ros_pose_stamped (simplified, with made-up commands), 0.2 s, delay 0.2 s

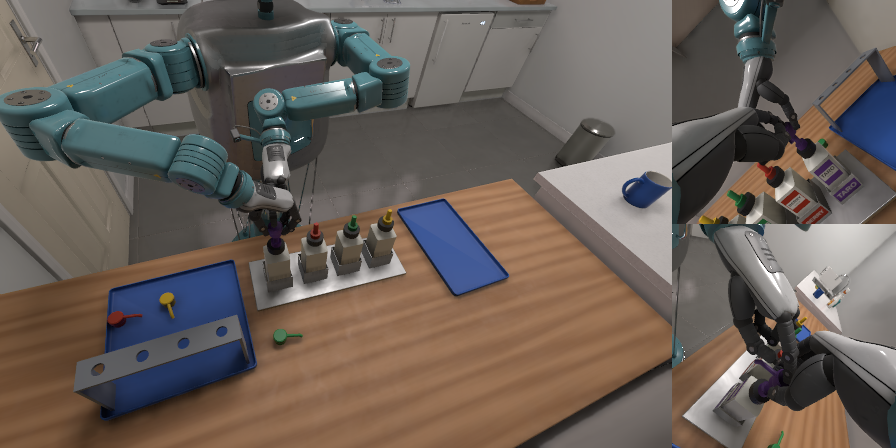R 477 -207 204, 0 1 -100, 28 96 1, 17, tips 15 30 124, 25 60 125, 7 63 125. L 426 -175 198, 35 -13 -93, -87 32 -38, 0, tips 33 -78 94, 29 -111 121, 5 -40 64. Base. Camera 869 -388 710, -50 44 -75, 57 81 10
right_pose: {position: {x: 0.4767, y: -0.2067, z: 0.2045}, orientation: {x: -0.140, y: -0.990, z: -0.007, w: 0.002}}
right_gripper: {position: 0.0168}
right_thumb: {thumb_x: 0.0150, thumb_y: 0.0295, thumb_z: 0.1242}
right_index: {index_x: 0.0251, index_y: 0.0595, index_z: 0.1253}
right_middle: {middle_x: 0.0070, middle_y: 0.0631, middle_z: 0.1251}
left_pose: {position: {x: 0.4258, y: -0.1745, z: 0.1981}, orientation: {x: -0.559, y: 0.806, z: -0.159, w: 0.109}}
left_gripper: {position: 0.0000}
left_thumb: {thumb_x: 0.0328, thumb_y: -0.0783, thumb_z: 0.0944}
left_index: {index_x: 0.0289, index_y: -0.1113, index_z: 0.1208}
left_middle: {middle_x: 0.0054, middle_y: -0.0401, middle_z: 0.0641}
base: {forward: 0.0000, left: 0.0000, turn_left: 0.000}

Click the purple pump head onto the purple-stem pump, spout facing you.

right_pose: {position: {x: 0.4768, y: -0.2068, z: 0.2005}, orientation: {x: -0.140, y: -0.990, z: -0.005, w: 0.003}}
right_gripper: {position: 0.0018}
right_thumb: {thumb_x: 0.0200, thumb_y: 0.0545, thumb_z: 0.1152}
right_index: {index_x: 0.0213, index_y: 0.0441, index_z: 0.1190}
right_middle: {middle_x: 0.0063, middle_y: 0.0533, middle_z: 0.1214}
left_pose: {position: {x: 0.4266, y: -0.1746, z: 0.1941}, orientation: {x: -0.560, y: 0.807, z: -0.155, w: 0.109}}
left_thumb: {thumb_x: 0.0324, thumb_y: -0.0786, thumb_z: 0.0950}
left_index: {index_x: 0.0289, index_y: -0.1081, index_z: 0.1218}
left_middle: {middle_x: 0.0054, middle_y: -0.0400, middle_z: 0.0643}
base: {forward: -0.0001, left: 0.0000, turn_left: 0.000}
